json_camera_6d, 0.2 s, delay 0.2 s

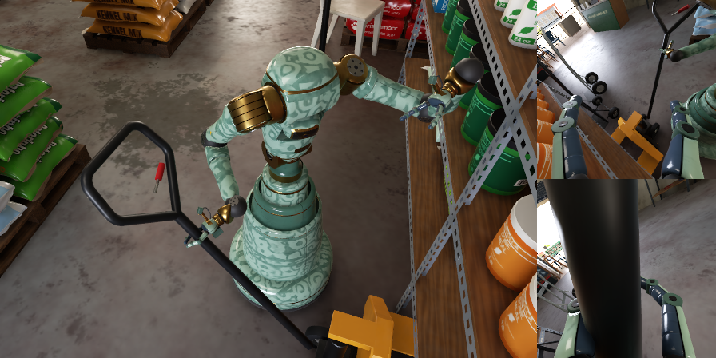R -229 182 1076, -77 59 -25, -46 -23 86, 13, tips 0 -12 96, 0 12 97. L 352 -136 898, -72 69 -3, -35 -32 88, 83, tips 0 50 96, 0 -49 97. Camera 1645, 0 -68 -73
{"right": {"position": [-0.229, 0.182, 1.076], "rotation": [-0.446, -0.775, -0.449, -0.461, -0.231, 0.857], "gripper": 0.013, "thumb": [0.000, -0.012, 0.096], "index": [0.000, 0.012, 0.097]}, "left": {"position": [0.352, -0.136, 0.898], "rotation": [-0.599, -0.646, -0.474, -0.346, -0.325, 0.880], "gripper": 0.083, "thumb": [0.000, 0.050, 0.096], "index": [0.000, -0.049, 0.097]}}

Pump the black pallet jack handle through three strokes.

{"right": {"position": [-0.304, 0.210, 1.140], "rotation": [-0.564, -0.743, -0.361, -0.388, -0.148, 0.910], "gripper": 0.011, "thumb": [0.000, -0.010, 0.096], "index": [0.000, 0.013, 0.097]}, "left": {"position": [0.352, -0.136, 0.898], "rotation": [-0.600, -0.645, -0.473, -0.346, -0.324, 0.881], "gripper": 0.083, "thumb": [0.000, 0.050, 0.096], "index": [0.000, -0.049, 0.097]}}
